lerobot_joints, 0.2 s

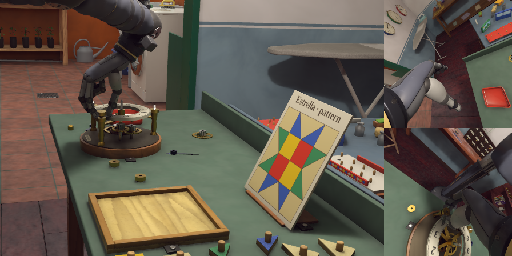R joints 95 63 -112 97 117 -97 -135, 390 -348 907, 1 1 -100, -97 25 -1, 15, tips 16 31 124, 24 62 125, 6 61 124, -10 42 56, -22 42 51. L joints 85 6 -61 77 43 -99 57, 630 -25 1109, 0 0 -100, -100 0 0, 96, tips 15 12 123, 21 -106 124, 4 -106 125, -13 -107 122, -28 -104 102. Torso joints 690. Base. Camera -137 -1465 1230, 55 79 -28, 83 -56 5
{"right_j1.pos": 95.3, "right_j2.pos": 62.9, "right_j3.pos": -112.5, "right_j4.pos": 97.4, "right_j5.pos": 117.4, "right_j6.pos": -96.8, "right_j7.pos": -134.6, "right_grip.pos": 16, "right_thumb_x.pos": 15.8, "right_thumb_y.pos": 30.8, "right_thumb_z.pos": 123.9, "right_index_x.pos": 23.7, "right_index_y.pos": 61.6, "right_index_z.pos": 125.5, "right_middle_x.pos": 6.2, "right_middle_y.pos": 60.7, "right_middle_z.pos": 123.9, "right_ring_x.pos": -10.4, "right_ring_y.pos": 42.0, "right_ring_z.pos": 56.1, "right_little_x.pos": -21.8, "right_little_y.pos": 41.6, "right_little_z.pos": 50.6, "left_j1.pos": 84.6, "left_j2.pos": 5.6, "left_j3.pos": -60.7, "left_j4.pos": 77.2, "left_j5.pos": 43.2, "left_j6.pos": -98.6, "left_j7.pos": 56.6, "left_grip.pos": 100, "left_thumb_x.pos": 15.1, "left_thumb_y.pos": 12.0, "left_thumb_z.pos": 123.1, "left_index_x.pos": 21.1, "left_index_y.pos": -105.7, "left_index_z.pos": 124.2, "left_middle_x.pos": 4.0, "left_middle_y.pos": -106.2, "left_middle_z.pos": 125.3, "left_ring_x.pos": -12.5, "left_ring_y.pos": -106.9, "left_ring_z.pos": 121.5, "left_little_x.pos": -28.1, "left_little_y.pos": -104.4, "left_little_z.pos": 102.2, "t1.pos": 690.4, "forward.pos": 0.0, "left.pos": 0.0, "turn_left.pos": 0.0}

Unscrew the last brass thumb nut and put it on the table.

{"right_j1.pos": 95.0, "right_j2.pos": 58.7, "right_j3.pos": -112.3, "right_j4.pos": 101.4, "right_j5.pos": 107.7, "right_j6.pos": -103.5, "right_j7.pos": -149.2, "right_grip.pos": 0, "right_thumb_x.pos": 16.4, "right_thumb_y.pos": 46.6, "right_thumb_z.pos": 119.0, "right_index_x.pos": 22.1, "right_index_y.pos": 52.5, "right_index_z.pos": 122.5, "right_middle_x.pos": 6.1, "right_middle_y.pos": 56.4, "right_middle_z.pos": 122.6, "right_ring_x.pos": -10.7, "right_ring_y.pos": 42.2, "right_ring_z.pos": 56.0, "right_little_x.pos": -21.0, "right_little_y.pos": 40.8, "right_little_z.pos": 51.0, "left_j1.pos": 84.7, "left_j2.pos": 5.6, "left_j3.pos": -60.7, "left_j4.pos": 77.2, "left_j5.pos": 43.2, "left_j6.pos": -98.6, "left_j7.pos": 56.5, "left_grip.pos": 100, "left_thumb_x.pos": 15.1, "left_thumb_y.pos": 12.0, "left_thumb_z.pos": 123.1, "left_index_x.pos": 21.1, "left_index_y.pos": -105.7, "left_index_z.pos": 124.2, "left_middle_x.pos": 4.0, "left_middle_y.pos": -106.2, "left_middle_z.pos": 125.3, "left_ring_x.pos": -12.5, "left_ring_y.pos": -106.9, "left_ring_z.pos": 121.5, "left_little_x.pos": -28.1, "left_little_y.pos": -104.4, "left_little_z.pos": 102.2, "t1.pos": 690.3, "forward.pos": 0.1, "left.pos": 0.0, "turn_left.pos": 0.0}
